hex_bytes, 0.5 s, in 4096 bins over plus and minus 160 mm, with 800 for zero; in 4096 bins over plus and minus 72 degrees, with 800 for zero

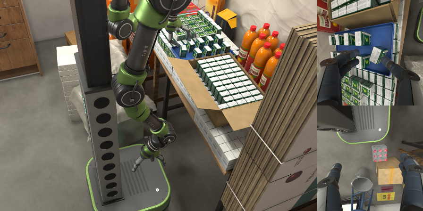R 20 1276 818, 0 100 0, 95 0 33, 126, tips 0 -75 146, 12 74 147, -12 74 147. L 183 975 1416, 55 83 -4, -81 53 -25, 48, tips 0 33 145, 12 -32 147, -12 -32 147. Base. Camera 1976, 4 72 69, 100 -5 0

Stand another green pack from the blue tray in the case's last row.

80080080080080080000080080080080080080080080080080081781D7A57A88B19F1800800800800800800800800800800800800
